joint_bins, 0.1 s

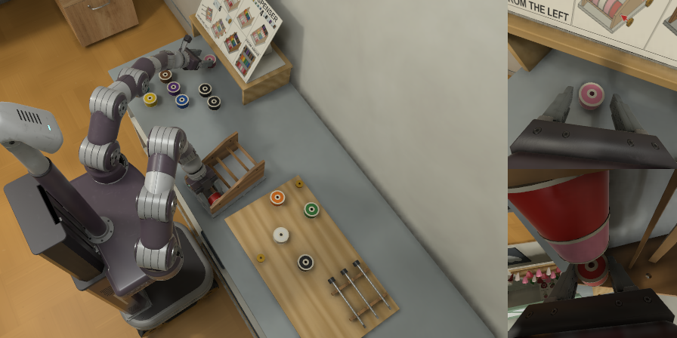R joints -48 38 17 110 139 -45 -9, 325 -46 63, 13 -55 -82, 99 11 8, 55. L joints 39 51 53 25 -89 -24 -109, 627 534 58, 80 13 -59, 17 -99 1, 69. Torso joints 639. Base. Camera 86 -603 1548, 26 35 -90, 83 -55 2

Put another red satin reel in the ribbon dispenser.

128 128 128 128 128 128 128 125 128 131 125 127 127 128 129 187 128 128 128 128
